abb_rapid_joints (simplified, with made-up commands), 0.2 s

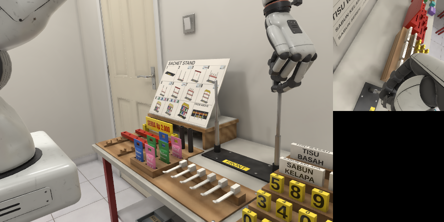R joints 12 43 60 -39 91 66, 749 -155 271, 10 42 -90, -18 -88 -43, 0, tips 21 61 175, 32 70 176, 8 68 174, -14 61 79, -31 59 72. Torso joints 565. Base. Camera 88 -515 376, 57 79 -22, 80 -60 -7
MoveAbsJ [12.0,42.9,60.4,-38.6,90.6,66.1], v10, fine, tool0;
g_MoveTo 0.0;
Set_thumb [20.7,61.3,174.5];
Set_index [32.0,69.6,175.9];
Set_middle [8.0,67.9,173.6];
Set_ring [-14.0,61.3,79.4];
Set_little [-31.0,59.3,72.1];
Set_torso [564.6];
Set_base [0.0,0.0,0.0];

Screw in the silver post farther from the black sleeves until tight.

MoveAbsJ [11.4,44.9,56.9,-41.8,100.9,89.6], v80, fine, tool0;
Set_thumb [25.0,86.4,163.7];
Set_index [29.7,60.6,171.8];
Set_middle [8.1,61.9,171.0];
Set_ring [-14.2,61.7,79.0];
Set_little [-30.4,59.3,72.1];
